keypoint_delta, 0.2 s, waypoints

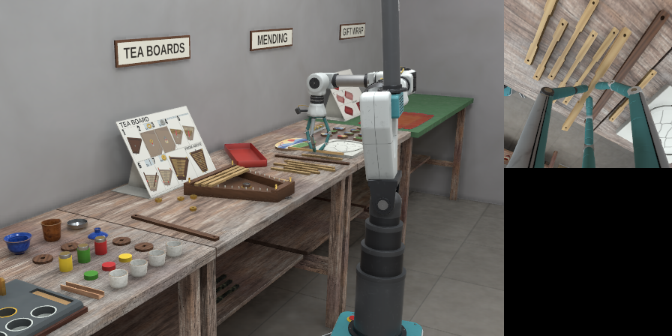R 278 616 2591, 0 100 0, 43 0 90, 20, tips 0 -6 199, 17 13 200, -17 13 200. Base. Camera 687, 0 26 97, 100 -1 0

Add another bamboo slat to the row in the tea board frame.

R428483424516499511486499488t500504498i500497500m499497500 B500501500
